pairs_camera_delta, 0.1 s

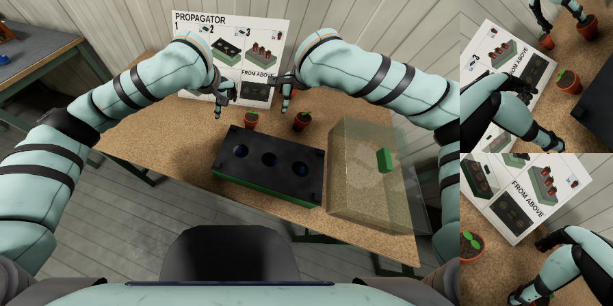R 167 -168 481, 0 50 87, 14 -86 49, 77, tips 13 -5 104, 18 84 106, 3 84 105. L -13 -142 467, 0 49 87, -54 73 -41, 76, tips 13 5 105, 18 -83 105, 3 -84 105. Base. Head 0 50. Camera 495, 0 -49 -87

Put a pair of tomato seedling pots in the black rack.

R: position x=+24 y=-36 z=+28 rotation rx=+0.5 ry=-2.0 rz=-3.5 grip=-1 index index_x=+0 index_y=+0 index_z=+0 middle middle_x=+0 middle_y=+0 middle_z=+0 | L: position x=+23 y=-5 z=+12 rotation rx=-0.1 ry=+2.2 rz=+3.3 grip=+1 thumb thumb_x=+0 thumb_y=+0 thumb_z=+0 index index_x=+0 index_y=+0 index_z=+0 middle middle_x=+0 middle_y=+0 middle_z=+0 | base forward=+0 left=+0 turn_left=+0.0
